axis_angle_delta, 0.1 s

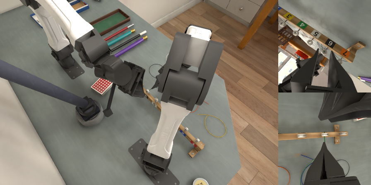R 244 -98 80, -44 32 -84, -13 90 41, 0. L 179 -88 85, 65 -33 -69, 0 91 -42, 28. Camera -31 -334 647, 33 39 -86, 76 -65 0

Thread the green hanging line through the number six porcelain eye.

right position: -0.6 0.0 0.0
left position: 0.3 -0.1 -0.1; rotation: -0.94 0.32 0.14 0.2
